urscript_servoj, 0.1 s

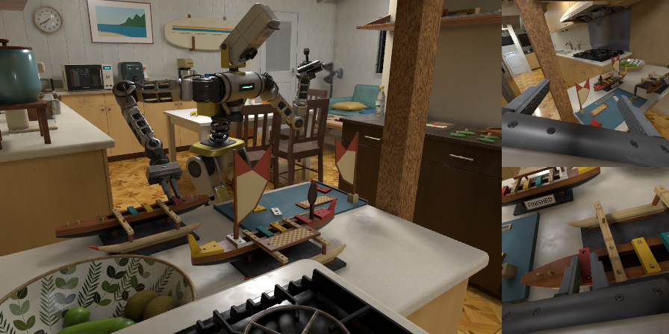R joints 89 141 -132 121 -11 -8 -98, 199 -550 836, 74 -30 -61, -37 -93 0, 17. L joints 19 39 45 138 -68 84 -27, 310 239 1211, 57 -82 -7, -77 -50 -38, 110. Torso joints 396. Base. Camera 1042 -1322 1276, -54 79 -29, 82 57 0
servoj([1.5617, 2.4639, -2.3098, 2.1034, -0.1963, -0.1311, -1.7087]) # right
rq_move(216) # right
servoj([0.3317, 0.6743, 0.7930, 2.4095, -1.1939, 1.4741, -0.4726]) # left
rq_move(0) # left
set_torso([0.396])
set_base([0.000, 0.000, 0.0000])

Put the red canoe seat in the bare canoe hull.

servoj([1.5522, 2.4562, -2.3099, 2.1031, -0.1903, -0.1342, -1.7049]) # right
rq_move(255) # right
servoj([0.3335, 0.6765, 0.7906, 2.4096, -1.1946, 1.4723, -0.4703]) # left
set_base([0.000, 0.000, -0.0004])
